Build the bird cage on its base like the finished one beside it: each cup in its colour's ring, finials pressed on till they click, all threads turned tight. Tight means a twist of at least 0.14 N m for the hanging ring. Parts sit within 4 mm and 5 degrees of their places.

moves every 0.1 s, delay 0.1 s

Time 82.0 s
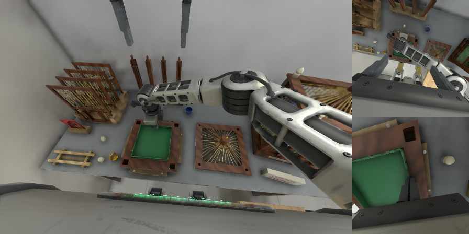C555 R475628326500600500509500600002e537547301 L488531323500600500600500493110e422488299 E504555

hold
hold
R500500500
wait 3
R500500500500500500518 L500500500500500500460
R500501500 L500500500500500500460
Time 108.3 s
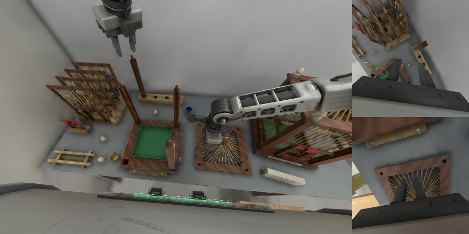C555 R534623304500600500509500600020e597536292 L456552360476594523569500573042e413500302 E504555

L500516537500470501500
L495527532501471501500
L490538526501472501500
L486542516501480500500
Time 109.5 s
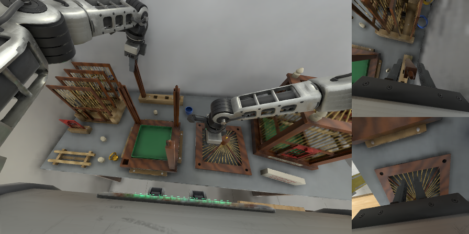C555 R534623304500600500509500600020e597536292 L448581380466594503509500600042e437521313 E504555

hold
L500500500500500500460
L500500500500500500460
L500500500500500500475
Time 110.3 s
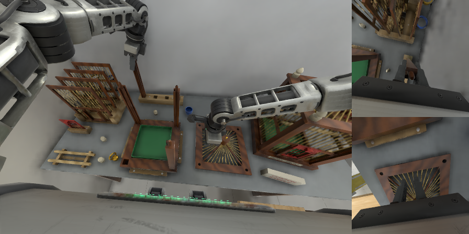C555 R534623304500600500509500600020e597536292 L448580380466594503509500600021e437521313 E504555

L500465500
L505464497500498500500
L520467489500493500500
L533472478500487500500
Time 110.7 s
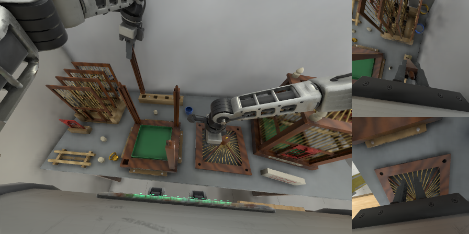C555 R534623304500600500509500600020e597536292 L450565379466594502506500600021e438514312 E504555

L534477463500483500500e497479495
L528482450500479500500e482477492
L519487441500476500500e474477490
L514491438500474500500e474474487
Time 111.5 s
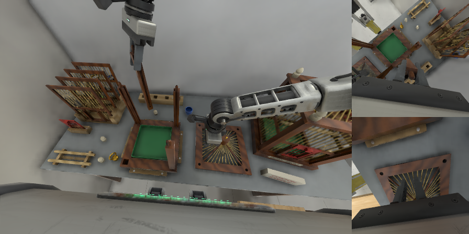C555 R534623304500600500509500600020e597536292 L467553334472594482443499582021e425495304 E504555

L495504436499471499500e466492480
L492507437499471499500
L488509438499472499500
L483511441499474500500
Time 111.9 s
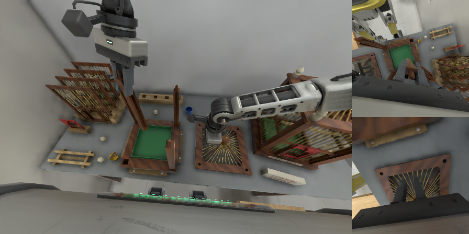C555 R534623304500600500509500600020e597536292 L464555306482594471414499551021e411491295 E504555

L476516445499476500500
L471520453499478499500
L467522467499482499500
L469523480500487500500
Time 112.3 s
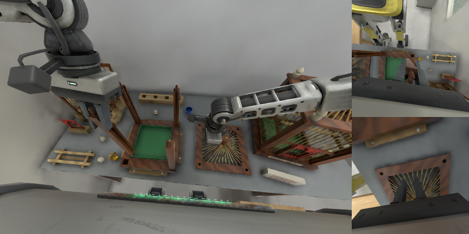C555 R534623304500600500509500600020e597536292 L453563285494594467402500519021e392495282 E504555

L480523491500492500500e477528482
L491520497e489523495
L497514500
L500508501
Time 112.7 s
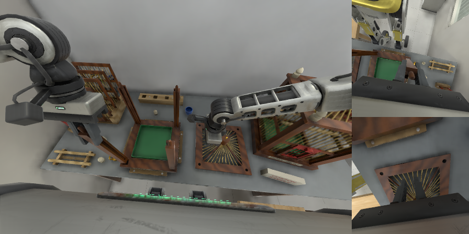C555 R534623304500600500509500600020e597536292 L445572281497594466400500509021e381507274 E504555

L501504501
L500502500
L500501500
hold
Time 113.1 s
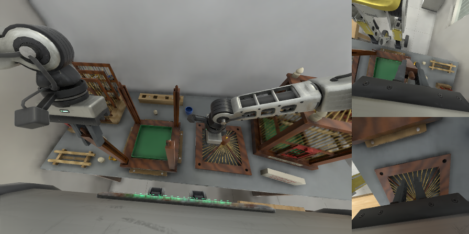C555 R534623304500600500509500600020e597536292 L445574281497594466400500509021e381509274 E504555

hold
L500500500
L500502499
L500505498500499500500
L500506499
L500506500
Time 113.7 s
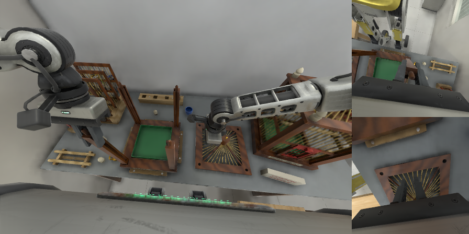C555 R534623304500600500509500600020e597536292 L446575281497594466400500509021e381509274 E504555

L501505500
L501505500
L500505500
L500506500
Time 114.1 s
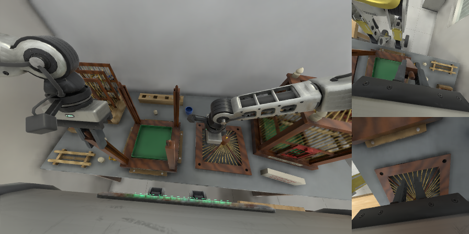C555 R534623304500600500509500600020e597536292 L446577281497594466400500508021e381510275 E504555

L500506500e501505502
L500505500e501506502
L500505500e499508501
L500504500
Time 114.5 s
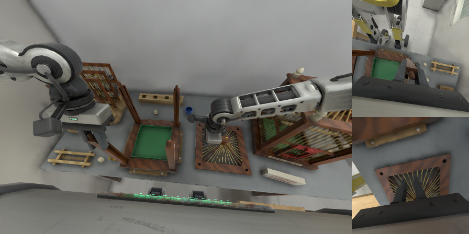C555 R534623304500600500509500600020e597536292 L446580281497594466400500508021e381511276 E504555

hold
L500500500
hold
hold
hold
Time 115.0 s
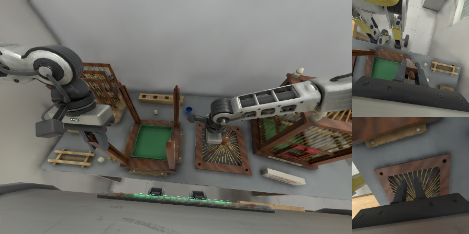C555 R534623304500600500509500600020e597536292 L446581280497594466400500508021e381513276 E504555

hold
hold
L500500500500500500514
hold
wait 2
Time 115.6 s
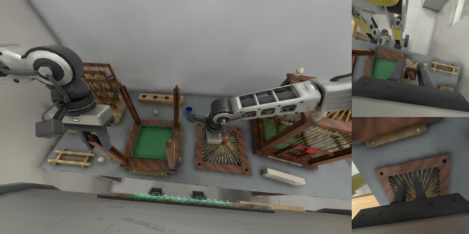C555 R534623304500600500509500600020e597536292 L446581280497594466400500508035e381513276 E504555

L500491503
L501475509
L501464516500498500500
L499460523502495500500
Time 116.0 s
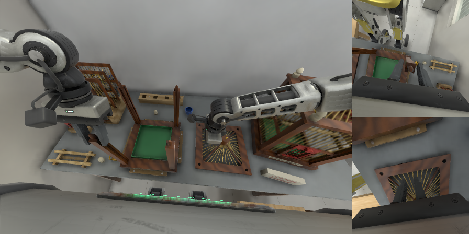C555 R534623304500600500509500600020e597536292 L446571284497594466400500507035e381510275 E504555

L495465533505491500500
L489475546509485501500e500491495
L484485556512479502500e500493496
L481492561514476503500e501496500
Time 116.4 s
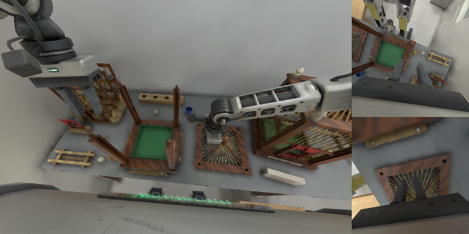C555 R534623304500600500509500600020e597536292 L443560300502597476400499490035e381507274 E504555

L479497563515474504500e503497504
L477500563516472506500e506496508
L475502563516470509500e510493512
L474504562515470511500
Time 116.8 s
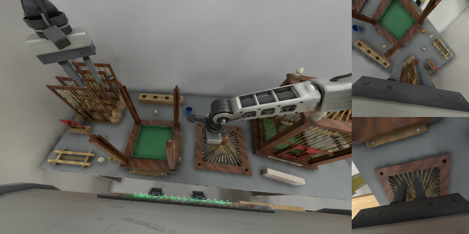C555 R534623304500600500509500600020e597536292 L432559330498600501416499446035e384504277 E504555

L473506561514470512500
L472507559513470513500
L471509558511471514500
L470511557509472515500
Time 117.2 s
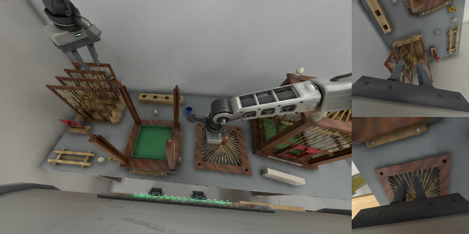C555 R534623304500600500509500600020e597536292 L421561353479597512443498418035e391502285 E504555

L471513552508475515500
L473515544506479513500
L475516538504482511500
L475521531502485509500
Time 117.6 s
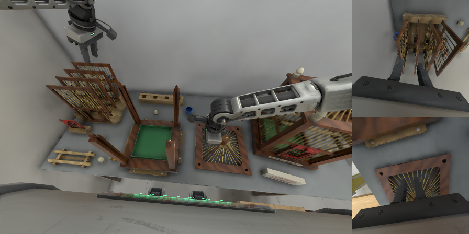C555 R534623304500600500509500600020e597536292 L409566374457590509475498403035e407505300 E504555

L474527524502488508500
L476530515501492506500
L480529507
L487523503
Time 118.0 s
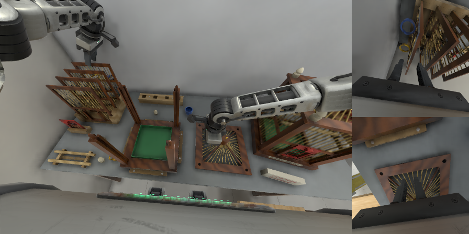C555 R534623304500600500509500600020e597536292 L399576382448585503492498400035e421518309 E504555

L493513501
L498505500
L499501500
hold
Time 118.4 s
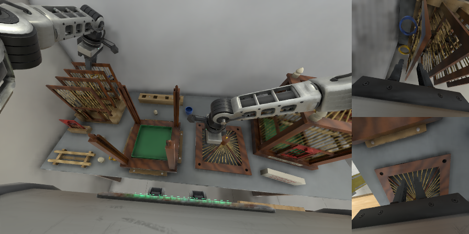C555 R534623304500600500509500600020e597536292 L396581383447585503491498400035e422522310 E504555

hold
L500500500500500500464
hold
hold
hold
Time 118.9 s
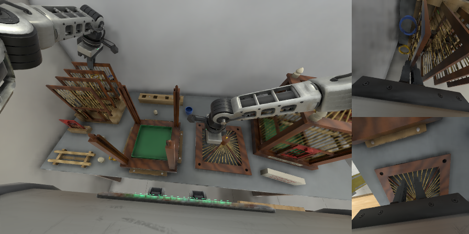C555 R534623304500600500509500600020e597536292 L396581383447585503491498400005e422522310 E504555

hold
L500492500
L500478499
L500467499501500500500
L500463499
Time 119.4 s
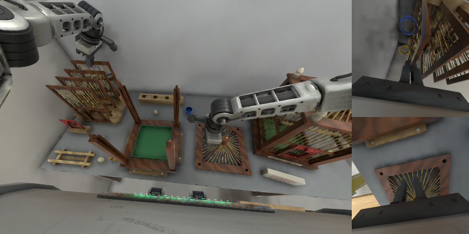C555 R534623304500600500509500600020e597536292 L396577383447585503491499400005e421520309 E504555

L501461500
L503460499
L512457495
L524452490
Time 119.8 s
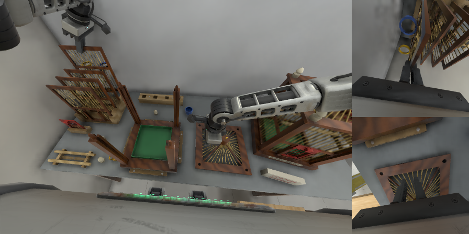C555 R534623304500600500509500600020e597536292 L396560382447585504491499400005e421512308 E504555

L534450486500503500500
L540453484500507500500
L536462486499516500500
L528473491499527500500
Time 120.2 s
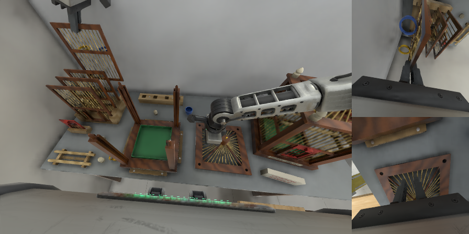C555 R534623304500600500509500600020e597536292 L410539377447585507486500401005e420498304 E504555

L522481495500534500500
L521484496500536499500
L522484495500535499500
L521485495500535500500
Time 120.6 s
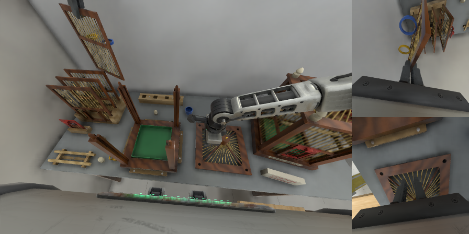C555 R534623304500600500509500600020e597536292 L421529374456585530443499418005e410491295 E504555

L520486495500536500500
L520487495500536500500
L521487495500535500500
L521488494499535500500
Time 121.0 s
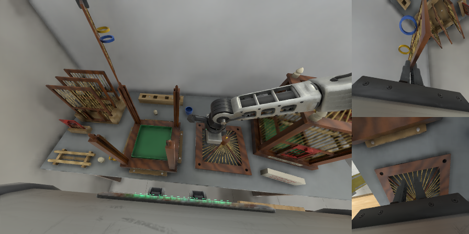C555 R534623304500600500509500600020e597536292 L430523372478584549409499459005e401491288 E504555

L521488493499536499500
L520489492500536499500e489505493
L520489491500536500500
L520488490500536500500
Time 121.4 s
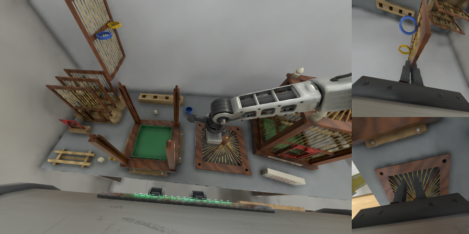C555 R534623304500600500509500600020e597536292 L439518368506585553401500512005e395493284 E504555

L520489489500536500500
L521489488500536500500
L521489487500536500500
L521489486500536500500
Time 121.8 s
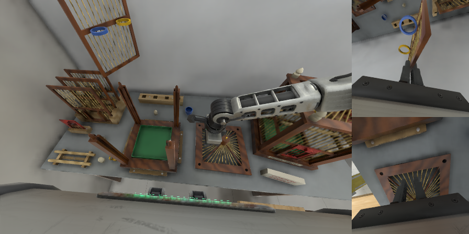C555 R534624304500600500509500600020e597536292 L448513364533585542421500562005e395496285 E504555

L521489484500536500500
L521489483500536500500
L523488481501535500500
L525487478501535500500e523492513
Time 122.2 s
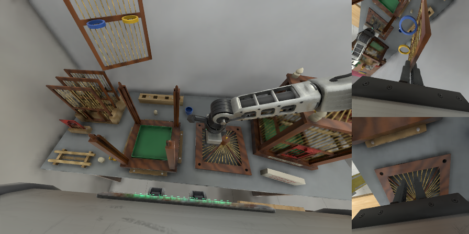C555 R534624304500600500509500600020e597536292 L457508357550585519465500593005e400497291 E504555

L529487472500529500500
L534486465500519500500
L532492460500510500500
L525502458
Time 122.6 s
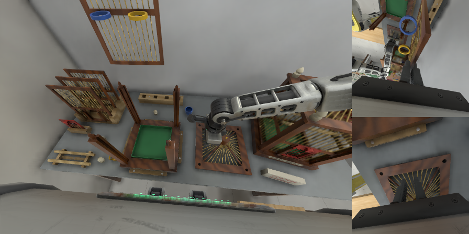C555 R534623304500600500509500600020e597536292 L470502345553585497506500600005e407493294 E504555

L514512467
L505519482
L501519494
L500513500
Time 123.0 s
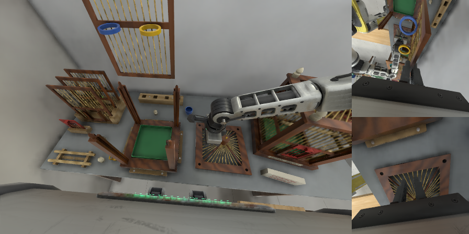C555 R534623304500600500509500600020e597536292 L478506331553585496509499600005e402495292 E504555

L500506500
L500503500
hold
hold
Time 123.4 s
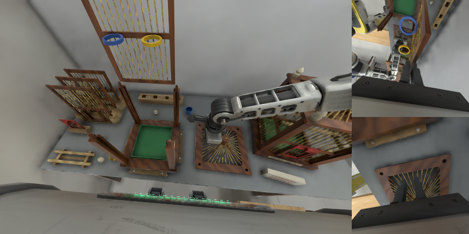C555 R534623304500600500509500600020e597536292 L478510331553585495509500600005e400497291 E504555

hold
L500501500
L500503500500500501500
L500505500e499498498
L500505500
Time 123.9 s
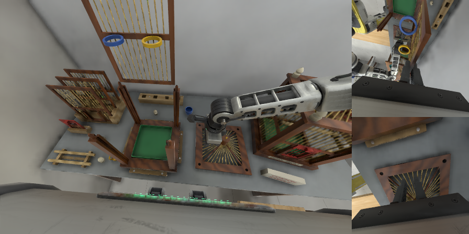C555 R534623304500600500509500600020e597536292 L478510331553585495509500600005e400497291 E504555

L500505500
L500506500
L500506500
L500505500
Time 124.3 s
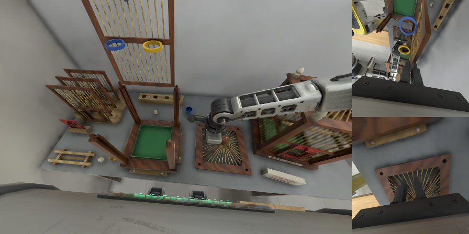C555 R534623304500600500509500600020e597536292 L478513331552585495509500600005e399498291 E504555

L500505500
L500505500
L500506500
L500506500
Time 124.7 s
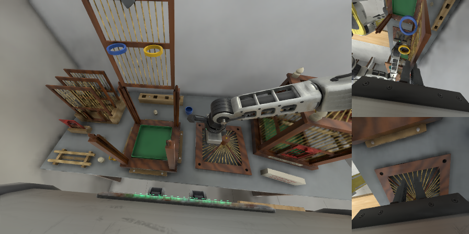C555 R534623304500600500509500600020e597536292 L478515331552585495509500600005e399499291 E504555

L500505500
L500505500
L500506500
L500504500
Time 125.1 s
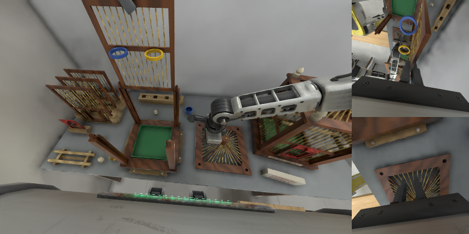C555 R534623304500600500509500600020e597536292 L478518331552585495509500600005e398500291 E504555

hold
hold
L499514500
L499530500
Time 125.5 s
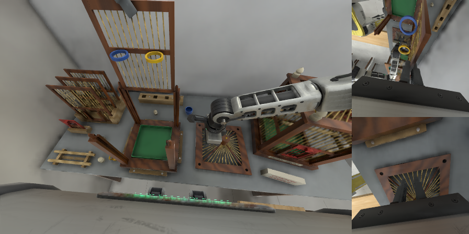C555 R534623304500600500509500600020e597536292 L478519331552585495509500600005e398500291 E504555

L499539500
L500540499
L500540499e492514498
L499540500e493513498
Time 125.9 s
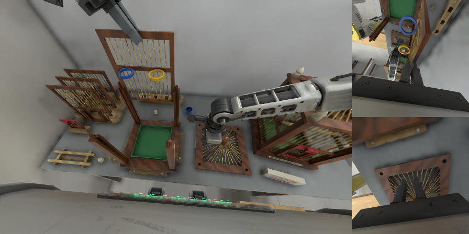C555 R534623304500600500509500600020e597536292 L478534331552585495509500600005e394507291 E504555

L499541500e495513499
L500542500
L500541500
L500540500
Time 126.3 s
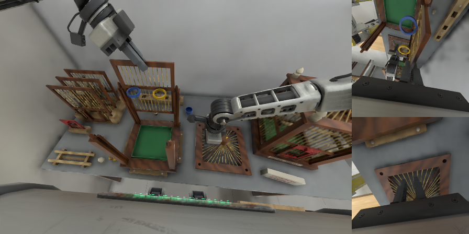C555 R534624304500600500509500600020e597536292 L477552331553585495509500600005e391513290 E504555

L499538500
L500536500
L500526500
L500517500
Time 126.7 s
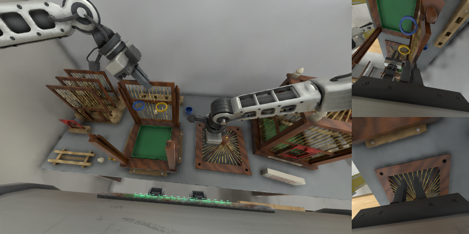C555 R534623304500600500509500600020e597536292 L477569331553585495509500600005e390520290 E504555

L500512500
L500509500
L500505500
hold
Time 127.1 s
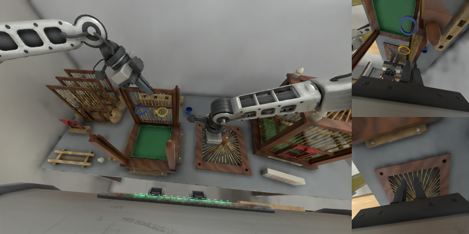C555 R534623304500600500509500600020e597536292 L477575331553585495509500600005e391523291 E504555

hold
L500500500
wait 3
L500500500500500500540
L500501500500500500540
L500501500500500500540
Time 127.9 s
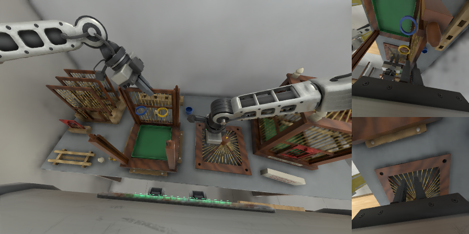C555 R534623304500600500509500600020e597536292 L477575331553585495509500600010e390523291 E504555

L500501500500500500521
hold
hold
R501493499 L496494501
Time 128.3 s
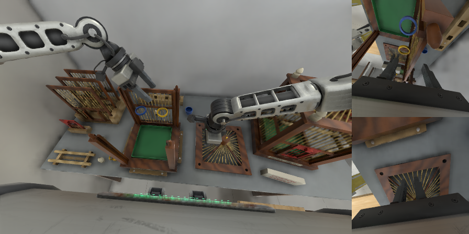C555 R534623304500600500509500600020e597536292 L477576331553585495509500600062e390523291 E504555

R503477498 L487479502
R510465495 L482469509500502502500
R522465488 L485471527501507508500
R535476482 L497482540502511513500
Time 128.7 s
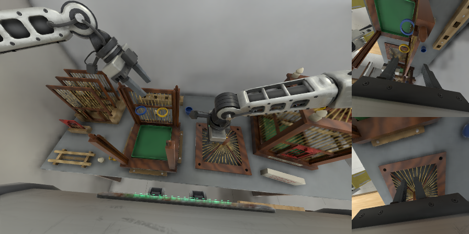C555 R536615303500600500509500600020e601531290 L473568332552586495510500600062e389521289 E504555

R546495477 L513500542503513516500
R552512474e538500452 L527517537505515518500
R552524473e534508447 L536532529507518521500e569493535
R547528475e528515447 L540541522510520523500e573498529
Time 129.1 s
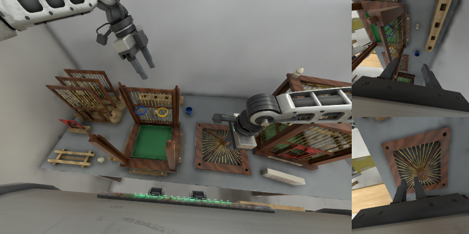C555 R557612292500600500509500600020e621528267 L479568351526596491532500595062e416515307 E504555

R538527479e519513456 L542545517513522524500
R527521486e511509469 L541547512515522523500
R515512493e505506483 L541549509516522522500
R506505497e502504492 L541549506518522521500
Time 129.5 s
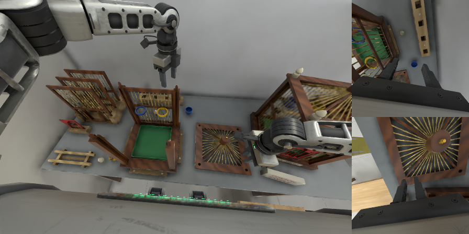C555 R571622285500600500509500600020e626532254 L494585357495600504557500582062e439518313 E504555

L540550502519522519500
L538550497519521516500
L536551492519520513500e544541486
L530549486517517510500e529548485
